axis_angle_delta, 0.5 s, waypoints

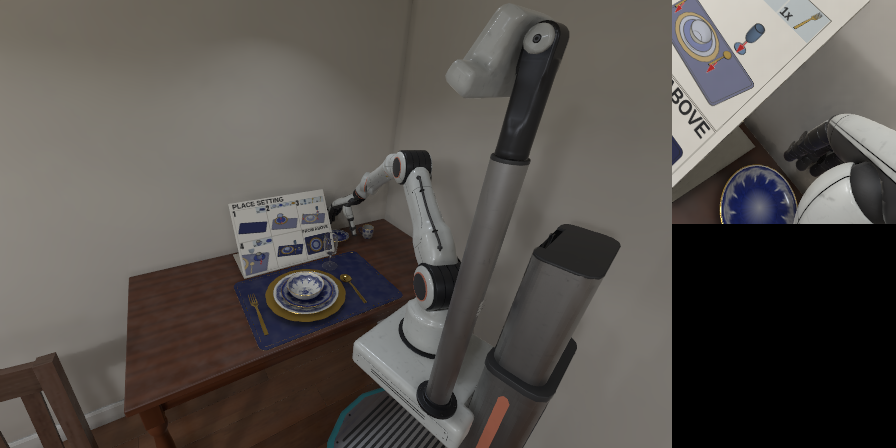R 742 -293 66, 0 0 -100, 99 13 0, 136, tips 21 -16 175, 30 148 177, 5 149 178, -18 150 172, -40 147 146. Base. Camera -213 643 770, 65 -61 -46, -67 -74 4

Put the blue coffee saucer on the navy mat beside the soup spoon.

position: 0.7 0.9 -4.4; rotation: 0.13 -0.98 0.16 0.3; thumb: 0.0 0.0 0.1; middle: 0.0 0.0 0.0; ring: 0.0 0.0 0.0; little: 0.0 0.0 0.1
base: 0.0 0.0 0.0
